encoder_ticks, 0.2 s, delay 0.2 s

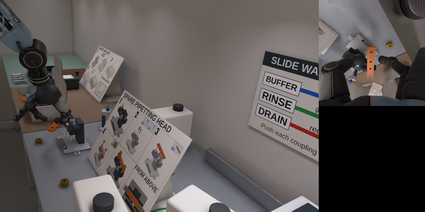R joints 42 31 36 121 -10 27 -148, 630 -54 131, 14 21 -97, -83 56 0, 33, tips 0 -29 158, 30 124 158, 0 27 160, -30 124 157. Torso joints 477. Camera 636 -1048 592, 38 85 -37, 92 -37 8
2522,2403,2459,3427,1936,2360,361,33,0,-29,158,30,124,158,0,27,160,-30,124,157,477

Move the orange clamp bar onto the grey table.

2498,2425,2432,3437,1922,2320,386,32,0,-29,158,30,125,157,0,27,160,-30,124,158,477
